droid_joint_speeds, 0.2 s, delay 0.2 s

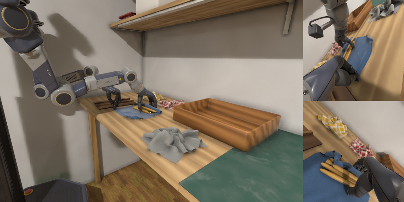R joints -34 33 36 72 -8 -61 -18, 608 -84 778, 4 1 -100, 97 25 5, 58, tips 15 10 124, 21 83 125, 4 83 126, -13 84 122, -27 86 109. L joints -8 7 -18 102 3 -68 -1, 451 17 785, 5 -2 -100, -88 47 -5, 0, tips 13 -48 122, 22 -48 125, 3 -46 124, -13 -47 122, -28 -49 109. Torso joints 554. Base. Camera 226 -893 1070, 44 86 -27, 89 -46 1

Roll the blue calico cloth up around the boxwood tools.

[-0.01, 0.00, -0.01, 0.02, 0.00, 0.05, 0.01, 0.26, 0.000, -0.031, 0.000, 0.000, 0.028, 0.003, 0.000, 0.031, 0.000, 0.000, 0.030, 0.000, 0.000, 0.015, 0.000, 0.00, 0.00, 0.00, 0.00, 0.00, 0.00, 0.00, 1.00, 0.000, 0.000, 0.000, 0.000, 0.000, 0.000, 0.000, 0.000, 0.000, 0.000, 0.000, 0.000, 0.000, 0.000, 0.000, 0.000, 0.000, 0.000, 0.00]
